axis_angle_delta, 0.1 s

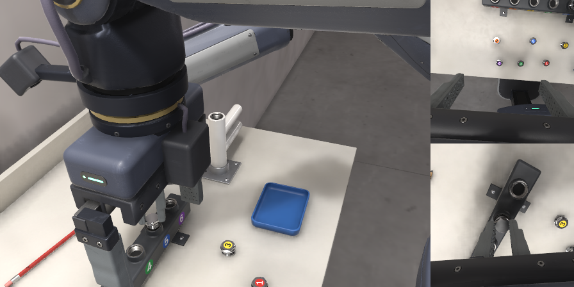R 580 48 76, 0 0 -100, -86 -52 0, 20. L 433 234 275, 0 0 -100, 0 -100 0, 110. Camera 284 437 540, 34 -74 -58, -92 -39 -4

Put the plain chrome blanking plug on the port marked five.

right position: 0.0 0.0 -0.3; gripper: 0.0
left position: 0.0 0.0 0.0; rotation: 0.55 -0.83 0.03 0.1
